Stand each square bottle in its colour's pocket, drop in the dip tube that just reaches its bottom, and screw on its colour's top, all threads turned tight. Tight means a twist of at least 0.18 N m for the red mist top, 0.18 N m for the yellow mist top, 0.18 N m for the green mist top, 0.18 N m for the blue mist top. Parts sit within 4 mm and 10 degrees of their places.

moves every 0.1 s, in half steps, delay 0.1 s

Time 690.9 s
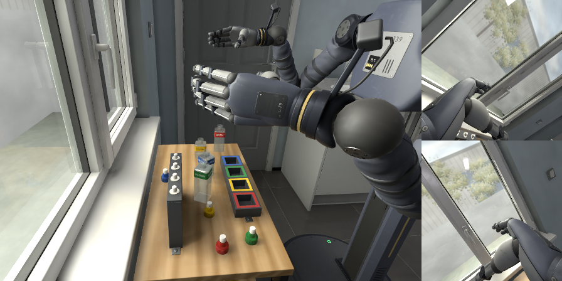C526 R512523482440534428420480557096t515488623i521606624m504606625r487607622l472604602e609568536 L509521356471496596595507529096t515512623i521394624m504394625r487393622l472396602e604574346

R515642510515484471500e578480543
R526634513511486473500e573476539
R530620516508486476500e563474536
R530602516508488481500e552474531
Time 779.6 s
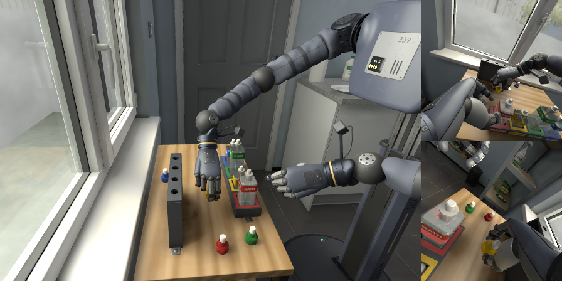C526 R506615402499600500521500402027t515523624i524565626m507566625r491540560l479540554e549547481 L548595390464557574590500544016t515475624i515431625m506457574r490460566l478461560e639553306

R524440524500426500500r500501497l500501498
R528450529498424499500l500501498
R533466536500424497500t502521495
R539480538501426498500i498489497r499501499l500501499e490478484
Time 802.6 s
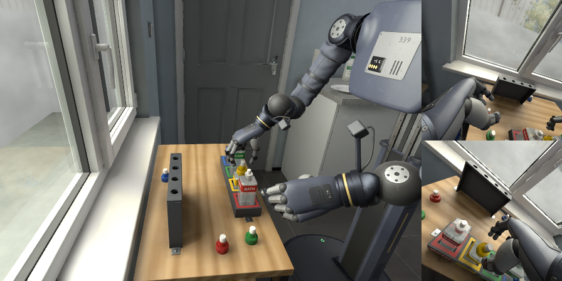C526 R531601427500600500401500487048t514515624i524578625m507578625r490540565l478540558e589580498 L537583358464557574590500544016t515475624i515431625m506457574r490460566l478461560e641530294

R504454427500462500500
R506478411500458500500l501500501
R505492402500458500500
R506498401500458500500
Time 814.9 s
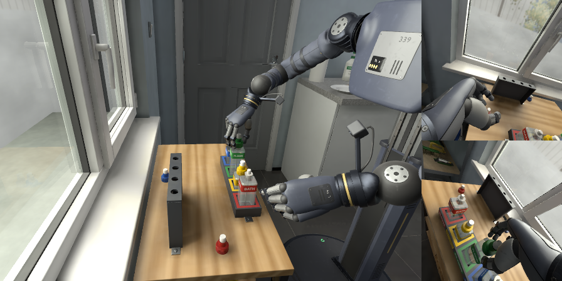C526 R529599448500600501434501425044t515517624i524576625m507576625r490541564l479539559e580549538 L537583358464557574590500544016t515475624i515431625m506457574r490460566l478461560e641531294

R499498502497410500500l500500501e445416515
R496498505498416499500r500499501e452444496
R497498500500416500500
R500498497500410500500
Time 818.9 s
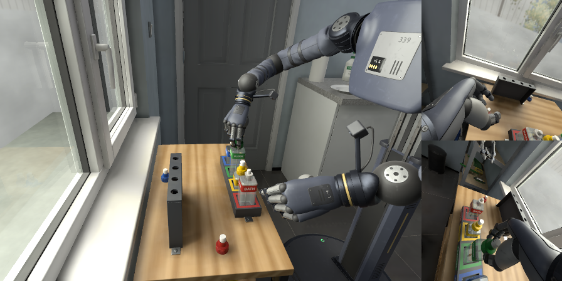C526 R529599449500600500442500419027t515525624i524567625m506567625r490542556l478541551e579547539 L537583358464557574590500544016t515475624i515431625m506457574r490460566l478461560e641531294

R499504502502600501500
R497504500502602501500
R497502500500602500500t503519495i498490497r500501500
R500502500500602500500
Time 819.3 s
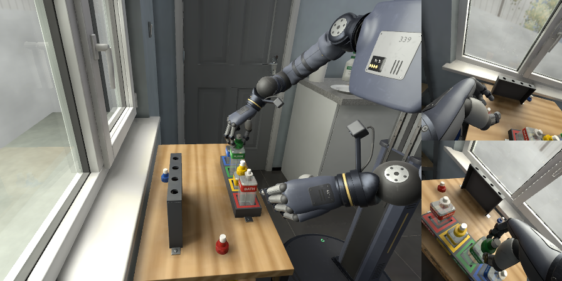C526 R528599449500600499402500481027t516525624i524568625m506567625r490543556l478541551e585564527 L537583358464557574590500544016t515475624i515431625m506457574r490460566l478461560e641531295

R502504501502602501500
R502502501503588500500
R501502498503550500500
R500502497503516500500
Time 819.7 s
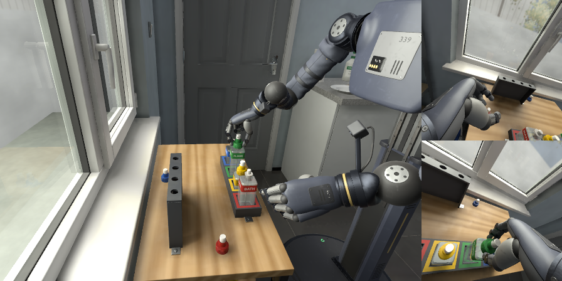C526 R528599449499600499408500540027t516525624i524568625m506566625r490543556l478541551e587575509 L537583358464557574590500544016t515475624i515431625m506457574r490460566l478461560e641531295

hold
hold
R500502500501502498500t502513497i499494498m500494498
R500502500500506500500t500503500i500498500m500499500
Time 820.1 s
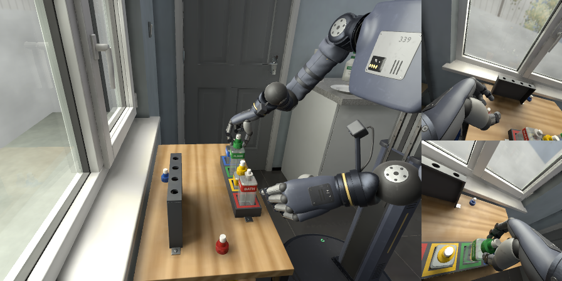C526 R528599449500600500409500541027t516525624i523568625m506566625r490543556l478541551e586575508 L537583358464557574590500544016t515475624i515431625m506457574r490460566l478461560e641531295

Rt500499500i500501500m500501500
Rt500498500i500502500m500502500
R500502500501498498500t500497500i500504500m500503500
R500500500501488498500t500495500i500505500m500507500r500500501l500500501e495492516
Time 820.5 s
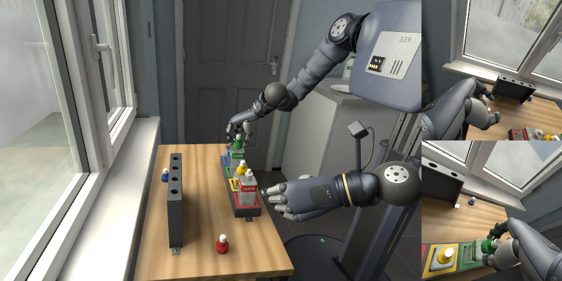C526 R529599449500600500410500543033t515522625i524570625m506569625r490543556l478541551e586576507 L537583358464557574590500544016t515475624i515431625m506457574r490460566l478461560e641531295

R500498500500452500500t500495500i500506500m500507500r500498503
R500498500500418500500t500497500m500505500r500497504l501498505
R502500501500402500500r500497504l500499503
R500498500498398499500r500499506l501498504e491426599
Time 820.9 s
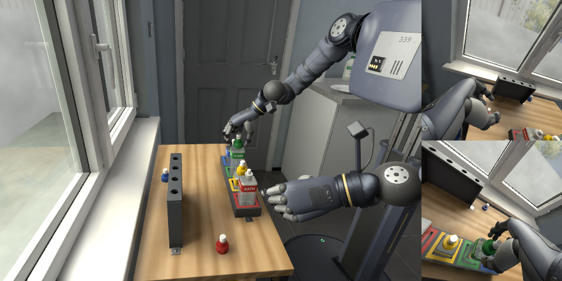C526 R528599449500600501400500491044t515517625i524576625m506576625r490540560l478540555e586567523 L537583358464557574590500544016t515475624i515431625m506457574r490460566l478461560e641531294

R501498498498398499500l501498503
R501498498497400500500l501499503
R501498498497402500500r500500502
R500498500497402500500e451412533
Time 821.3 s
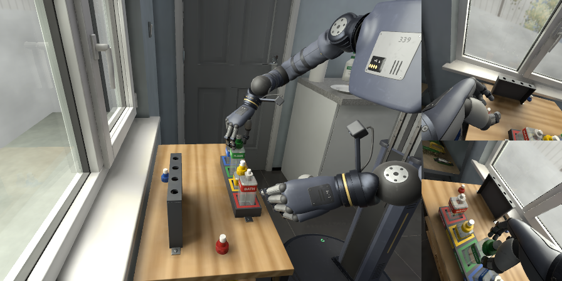C526 R529599449500600501434501425044t515517625i524576625m506576625r490540565l479538558e581551538 L537583358464557574590500544016t515475624i515431625m506457574r490460566l478461560e641531294

R497498500497410500500l500501501e442414516
R495496503498418499500r500501500e451444497
R499498502500416500500l500500501
R501498498500410500500
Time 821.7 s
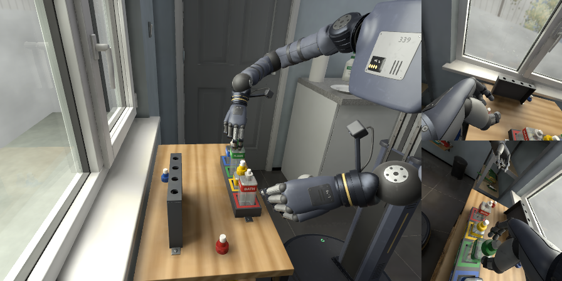C526 R529599449500600501494501400044t515517625i524576625m506576625r490540566l479539559e571539538 L537583358464557574590500544016t515475624i515431625m506457574r490460566l478461560e641531294

R501498498498406499500
R500500500498402499500
R500500500500398500500
R501500498500398500500e446498423
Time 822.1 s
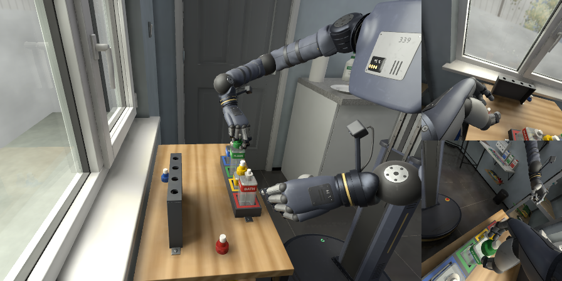C526 R529599449500600500563500423044t515517625i524576625m506576625r490540566l479539560e561542525 L537583358464557574590500544016t515475624i515431625m506457574r490460566l478461560e641531294

R501500498500400500500
R499500502502400501500
R500500503502414501500
R500498500503454500500
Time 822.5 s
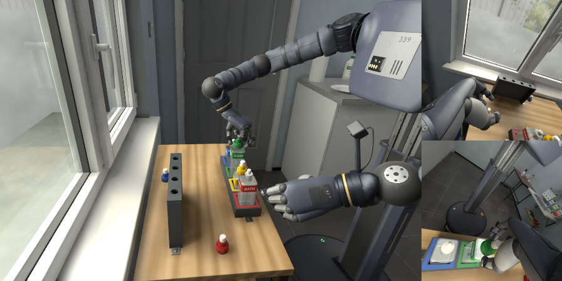C526 R529599449500600499599500484044t515517625i524576625m506576625r490540566l479539560e552540509 L537583358464557574590500544016t515475624i515431625m506457574r490460566l478461560e641531295

R499500502
hold
hold
hold
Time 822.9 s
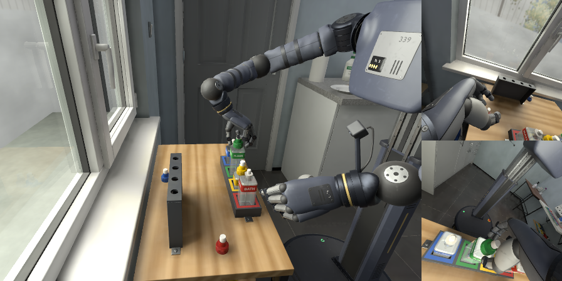C526 R529599449500600500599500489044t515517625i524576625m506576625r490540566l479539560e551540508 L537583358464557574590500544016t515475624i515431625m506457574r490460566l478461560e641531295

Rt500503500i500498500m500497500
Rt500506500i500495500m500495500
Rm500495500
Rt500505500i500495500m500495500
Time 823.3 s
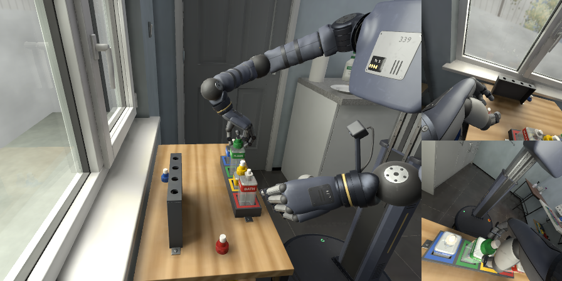C526 R529599449500600500599500489035t515522625i524572625m506571625r490540566l479539560e551540508 L537583358464557574590500544016t515475624i515431625m506457574r490460566l478461560e641531295

Rt500505500i500495500m500495500
Rt500505500i500495500m500495500
Rt500501500i500500501m500499500
Rt501511497i499497499m500496498r500500499l500500499
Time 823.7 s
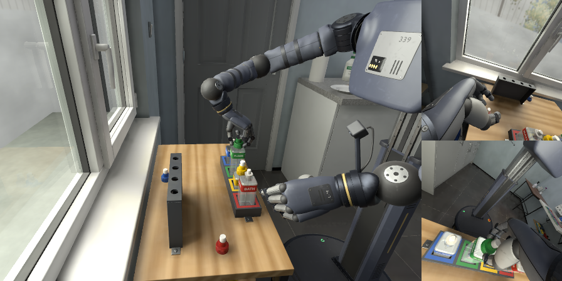C526 R529599449500600500599500489030t515523625i524569626m506568626r490540566l479539560e551540508 L537583358464557574590500544016t515475624i515431625m506457574r490460566l478461560e641531295

Rt502522493i499491497m500491496r500500497l501500497
Rt502529490i498486496m499486495
R500500500500502500500m499486495r500500497l501501497
R501500498499534502500i498485496m499485495r500500497l501500497
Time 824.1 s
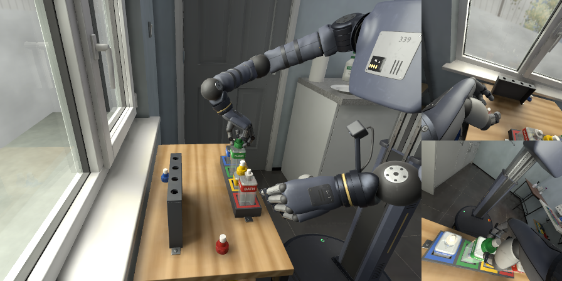C526 R529599449500600500599500488027t515526624i524568625m506568625r490540563l479539557e551540508 L537583358464557574590500544016t515475624i515431625m506457574r490460566l478461560e641531295

R501502498499574502500t503527491l500500498e525504555
R502502501500594500500r500500497l500500498
R500502503500600500500
R500502500499600502500t504528490i498487496r500501497l500501498
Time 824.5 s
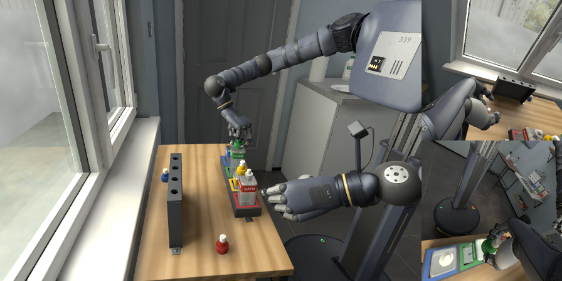C526 R529599449500600501572501431026t514526624i524567625m505567625r490540559l479539554e558541522 L537583358464557574590500544016t515475624i515431625m506457574r490460566l478461560e641531294

R498502499499600502500
R498502499497598500500e548486568
R500502500497596500500r499501499l500501499
R502502501500592500500
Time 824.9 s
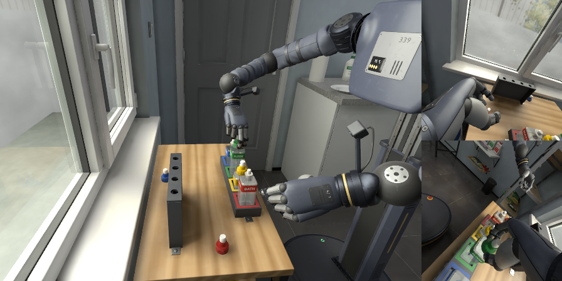C526 R528599449500600500506500400026t514526624i524568625m505567625r490541557l479541552e569539536 L537583358464557574590500544016t515475624i515431625m506457574r490460566l478461560e641531294

R501502498500586500500e542514528
R501502496497586500500r500501499l500501499e553550511
R501502498498590499500e562580492
R499502502500594500500e555588475
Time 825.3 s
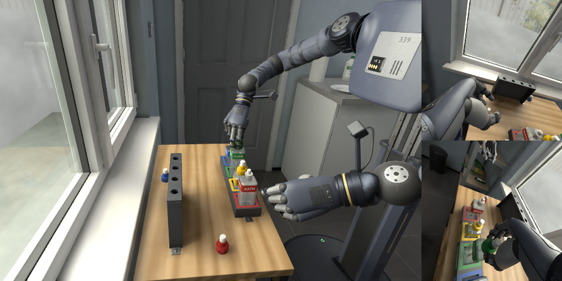C526 R529599448500600500443500418026t514526624i524568625m505567625r490542556l478542551e580548539 L537583358464557574590500544016t515475624i515431625m506457574r490460566l478461560e641531294

R498502503502600501500
R497502500502596501500
R498502499500578500500
R500500500501560498500
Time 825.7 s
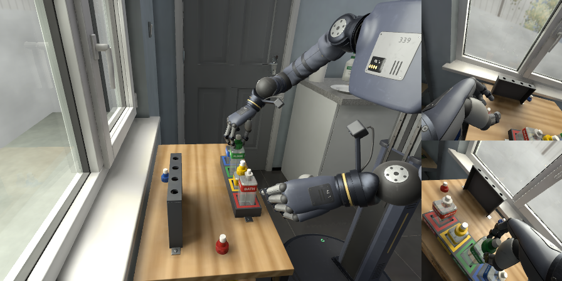C526 R528599449499600499404499471026t514526624i524568625m505567625r490542556l478542551e586564529 L537583358464557574590500544016t515475624i515431625m506457574r490460566l478461560e641531294

R502502501501554498500
R502502501501552498500
R500500500503552500500t508527491i498486496m500485494
R500500500503552500500
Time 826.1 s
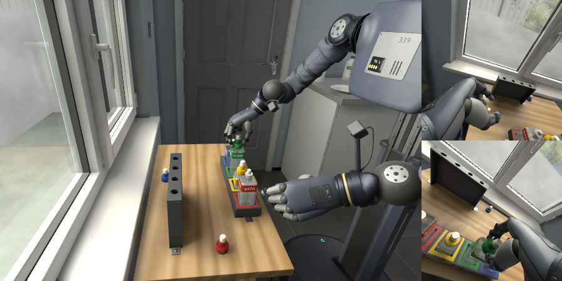C526 R528600449499600500401500511025t509527624i524566625m506568626r490542556l478542551e587572517 L537583358464557574590500544016t515475624i515431625m506457574r490460566l478461560e641531294

R500500500500552500500t513528491i498488496
R500500503500546500500
R500500503501526498500t517528490e494506472
hold
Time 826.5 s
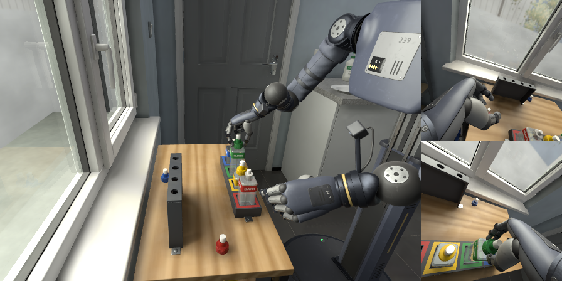C526 R528600449499600500408500540024t506527623i525565624m506568626r490542556l478542551e587576508 L537583358464557574590500544016t515475624i515431625m506457574r490460566l478461560e641531294

Rt520528490i496489497m499484493
hold
R502500501500504500500t514519495i498493498m499489496
R502500501500506500500t503505499i500498499m500497499
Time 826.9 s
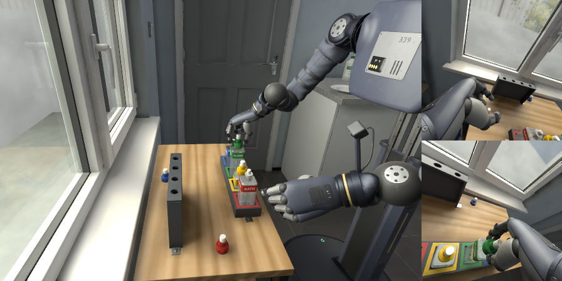C526 R528600449499600500408500540025t506527623i525565625m506568625r490542556l478542551e587576508 L537583358464557574590500544016t515475624i515431625m506457574r490460566l478461560e641531294

R500500503500508500500t499499500i501501500m500501500
Rt500498500i500502500m500502500
R500500500501502498500t501497500i500504500m500503500
R500500500501496498500t502494500i500505500m500505500r500500501l500500501
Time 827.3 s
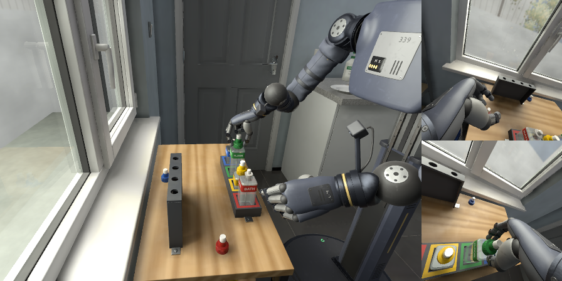C526 R528600449500600500410500543031t505524623i526568625m506571626r490542556l478542551e587576507 L537583358464557574590500544016t515475624i515431625m506457574r490460566l478461560e641531294

R500500500500486500500t506492501i499509501m500506500r500500503l501498503
R500500500500460500500t507495501i499506501r500499503l501497504
R501498498500446500500t506498500i499504500r500498506l500499504
R502498501500464500500t504500500i499501500l500499503
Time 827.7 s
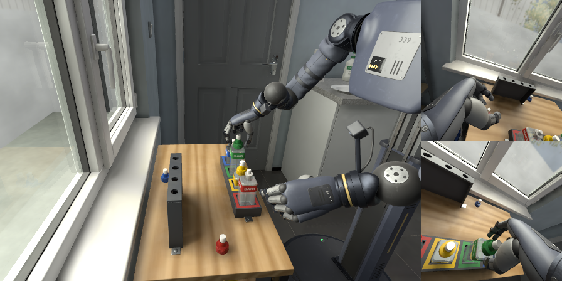C526 R528600449500600501402500519044t512517624i525576626m506577626r490541560l478540555e587573514 L537583358464557574590500544016t515475624i515431625m506457574r490460566l478461560e641531294

Rr500500504
Rr500500502l501500502
Rr500500502l501500502
Rt501505501i500494500m500494500r500500502l501500503
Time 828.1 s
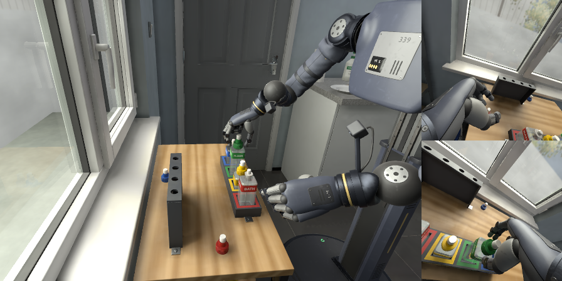C526 R528599449500600501401500514044t514517624i524576626m506577626r490540565l479539558e587572516 L537583358464557574590500544016t515475624i515431625m506457574r490460566l478461560e641531294

Rl500500502
Rt501505500i500494500m500494500
Rt500506500i500494500m500494500
Rt500506500i500494500m500494500
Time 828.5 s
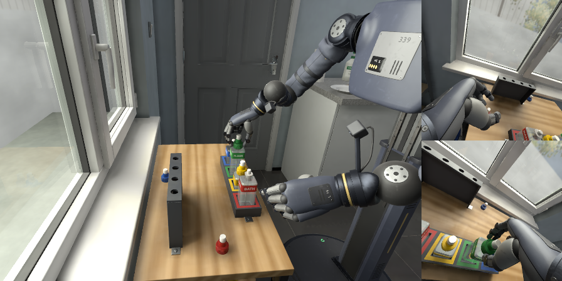C526 R528599449500600500401500514031t515523625i524569626m506569626r490541566l478539560e587572516 L537583358464557574590500544016t515475624i515431625m506457574r490460566l478461560e641531294

Rt500500499i500499500m500494500
Rt501509498i499496499m500496498r500500499l500500499
Rt502521494i498491497m500492496r500500497l501500497
Rt502527492i498488496m499490495
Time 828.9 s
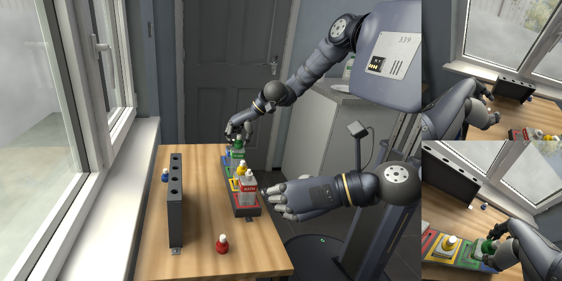C526 R528599449500600500401500514028t515524624i524567626m506567625r490541565l479539559e587572516 L537583358464557574590500544016t515475624i515431625m506457574r490460566l478461560e641531294

Rt502522494i499490497m499491496r500500497l501501497
Rr500500497
R500500500500502500500t502522494r500500497l500500498
R500502500500508500500i498490497m500490496r500500497l500500498
R500502500500520500500t502523493i498489497l500500498
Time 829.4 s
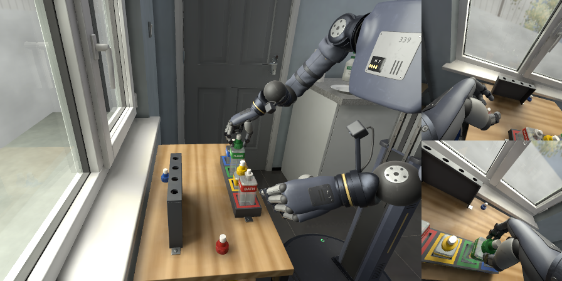C526 R528600449500600500401500515027t515525624i524566625m506567625r490540561l479540555e588573515 L537583358464557574590500544016t515475624i515431625m506457574r490460566l478461560e641531294

R500500500500530500500t503524493r500501497l500501498
R500500500500534500500t505527491i498487496m500488495l500501498e496514466
R500500500500530500500t507528491m500486495r500501498l500501498
R500500503500518500500t509528491
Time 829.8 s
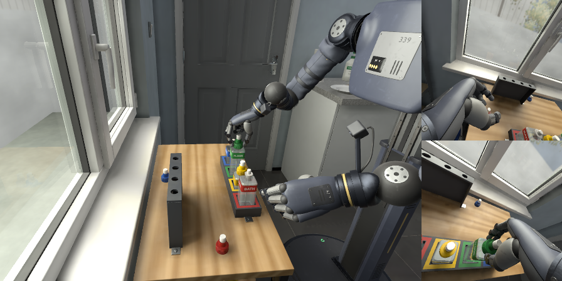C526 R528600449500600500407500536026t510526624i524566625m507568625r490541557l478541552e587576508 L537583358464557574590500544016t515475624i515431625m506457574r490460566l478461560e641531294

R500500503t511528491m499485494r499501499l500501499
Ri497487496
Rt512528490r500501499
Rt508519495i498491498m499490497 L501504496
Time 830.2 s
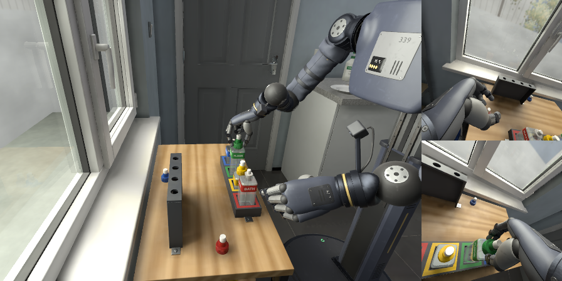C526 R528600449500600500408500540026t510525624i524566625m507568625r490542556l478542551e587576508 L537583358464557574590500544016t515475624i515431625m506457574r490460566l478461560e641531294

R500500500500504500500t502504499i500498499m500498499 L502518478
Rt500499500i500501500m500501500r500499501 L504532462
Rt500498500i500502500m500502500 L504542450
Rt500497500i500504500m500503500 L505546445
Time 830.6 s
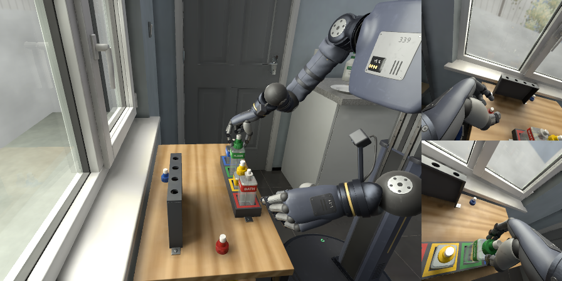C526 R528600449500600500409500541030t509523624i525567625m507569625r490542556l478542551e587576507 L537588352464557574590500544016t515475624i515431625m506457574r490460566l478461560e643532295

Rt501495500i500505500m500505500r500500501l500499501 L504538455
Rt503488500i500513500m500512500r500498503l500500503 L503528470
Rt504489500i499513500m499511500r500499506l500499504 L501514486
R500492503t504493500l501497504
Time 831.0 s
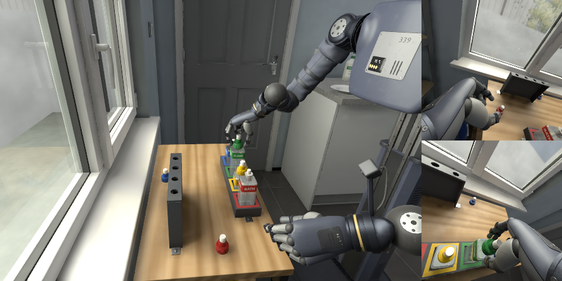C526 R528600449500600500409500542048t511515624i525577625m507579626r490540559l478542553e587576507 L538596343464557574590500544016t515475624i515431625m506457574r490460566l478461560e645534295

R500464503r500499503l501498504
R497442490500494500500r500500502l501499504
R494446459500482500500t501500500r500500502l500500502
R489464430500472500500r500500502l500500502
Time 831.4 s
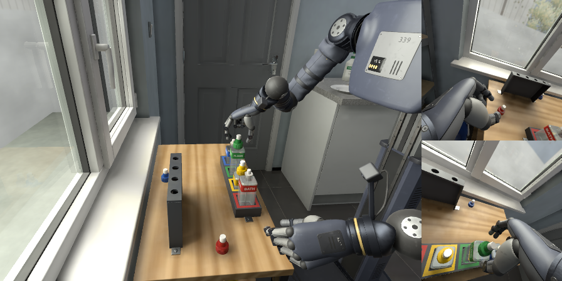C526 R528591447499600500408499538058t514510624i524583625m506583625r490540564l479539558e582575504 L538596344464557574590500544016t515475624i515431625m506457574r490460566l478461560e645534295

R482490410500464500500r500500502e460488454
R480508398500460500500
R480516396500458500500
R482518397500458500500
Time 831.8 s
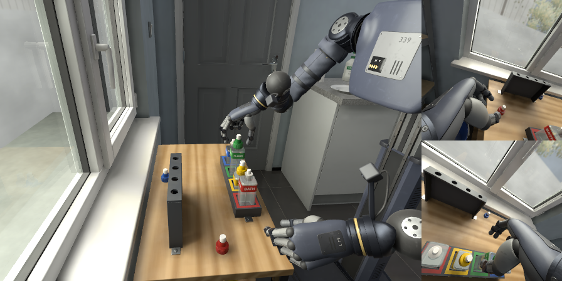C526 R524590427500600500401500512058t515510624i524583625m506583625r490540566l479539560e574573492 L538596343464557574590500544016t515475624i515431625m506457574r490460566l478461560e645534295

R482518397500458500500
R480516396497458500500
R480516396497456500500e473480451
R480518396499458502500e472476448
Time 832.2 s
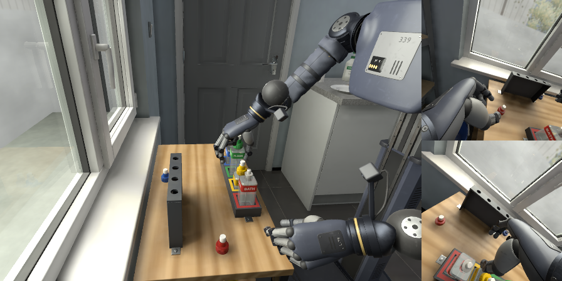C526 R520593404500600501402500479058t515510624i524583625m506583625r490540566l479539560e569569480 L538596343464557574590500544016t515475624i515431625m506457574r490460566l478461560e645534295

R480520398499458502500
R482528400498458499500
R481544407498458499500
R484560416497458500500
